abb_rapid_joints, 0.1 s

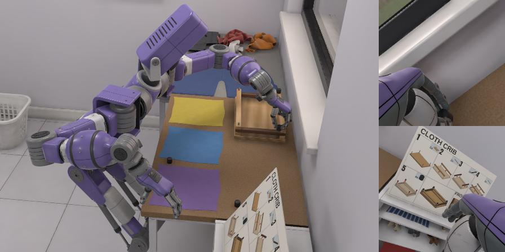R joints 118 119 -70 123 97 -67 6, 336 -466 203, 0 0 -100, 100 0 0, 96, tips 15 -12 123, 21 106 124, 4 106 125, -13 107 122. L joints 116 64 -85 108 57 -71 60, 572 288 111, 0 0 -100, -98 -20 0, 12, tips 15 -33 125, 23 -59 125, 6 -62 125, -10 -43 56. Torso joints 366. Base. Camera 766 -1519 1209, -26 80 -53, 94 33 3
T_ROB_R: MoveAbsJ [118.5,118.7,-70.4,122.8,97.0,-67.0,5.8], vmax, fine, tool0;
T_ROB_R: g_MoveTo 96.0;
T_ROB_R: Set_thumb [15.0,-12.0,123.1];
T_ROB_R: Set_index [21.1,105.7,124.2];
T_ROB_R: Set_middle [4.0,106.3,125.3];
T_ROB_R: Set_ring [-12.5,106.7,121.6];
T_ROB_L: MoveAbsJ [116.2,64.1,-84.5,108.1,56.9,-71.4,60.0], vmax, fine, tool0;
T_ROB_L: g_MoveTo 12.2;
T_ROB_L: Set_thumb [15.3,-33.1,124.5];
T_ROB_L: Set_index [23.4,-59.1,125.1];
T_ROB_L: Set_middle [6.0,-61.7,125.3];
T_ROB_L: Set_ring [-10.0,-42.8,55.6];
Set_torso [366.2];
Set_base [0.0,0.0,0.0];

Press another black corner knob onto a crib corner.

T_ROB_L: MoveAbsJ [115.3,66.5,-83.8,105.3,57.2,-70.4,58.6], vmax, fine, tool0;
T_ROB_L: g_MoveTo 0.0;
T_ROB_L: Set_thumb [16.4,-52.9,117.7];
T_ROB_L: Set_index [21.9,-51.1,122.3];
T_ROB_L: Set_middle [5.7,-50.7,120.4];
T_ROB_L: Set_ring [-10.0,-42.9,55.5];
